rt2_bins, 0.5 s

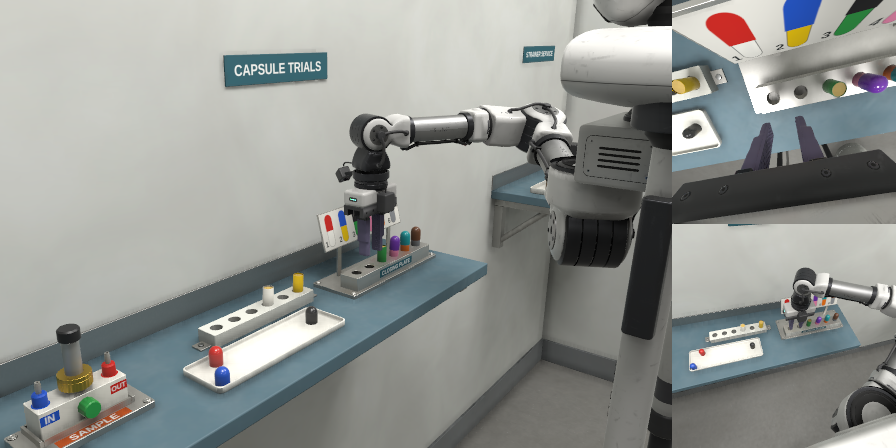R 638 22 93, -1 0 -100, 2 -100 0, 31. Base. Camera -37 940 484, 61 -74 -29, -77 -64 0

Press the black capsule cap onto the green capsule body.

0 124 219 109 128 127 128 183 128 128 128
